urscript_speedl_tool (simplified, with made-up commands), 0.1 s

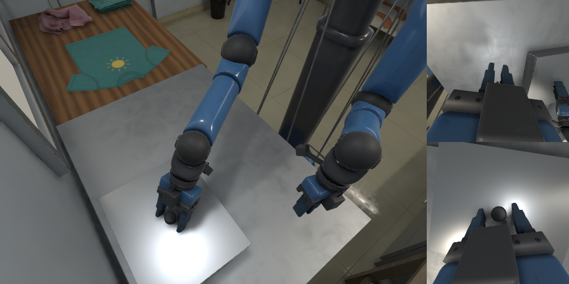R -97 645 218, -28 87 -41, -83 0 56, 60. L 238 599 230, -17 98 -13, -92 -21 -34, 18. Base. Camera 729, 2 81 58, 100 -2 0

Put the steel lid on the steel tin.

right: speedl(in_tool([0.005, 0.004, -0.020, 0.00, 0.00, 0.00]), a=5)
right: rq_move(92)
left: speedl(in_tool([0.000, 0.000, 0.000, 0.00, 0.00, 0.00]), a=5)
left: rq_move(207)
set_base([0.000, 0.000, 0.00])
